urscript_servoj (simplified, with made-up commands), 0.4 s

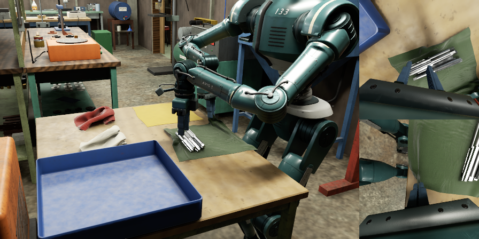R joints 49 51 -85 135 54 -79 -27, 259 -126 47, -1 17 -99, 94 34 5, 2. L joints 51 11 -63 88 50 -103 19, 445 16 69, 0 0 -100, -68 -73 0, 38. Torso joints 434. Base. Camera 873 958 518, -37 -85 -37, -92 40 2
right: servoj([0.8510, 0.8884, -1.4856, 2.3538, 0.9442, -1.3782, -0.4771])
right: rq_move(251)
left: servoj([0.8971, 0.1938, -1.1025, 1.5284, 0.8791, -1.7948, 0.3400])
left: rq_move(166)
set_torso([0.434])
set_base([0.000, 0.000, 0.0000])

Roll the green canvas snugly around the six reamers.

right: servoj([0.8512, 0.8884, -1.4857, 2.3535, 0.9449, -1.3782, -0.4782])
right: rq_move(255)
left: servoj([0.8710, 0.1805, -1.0476, 1.4601, 0.8301, -1.7866, 0.5424])
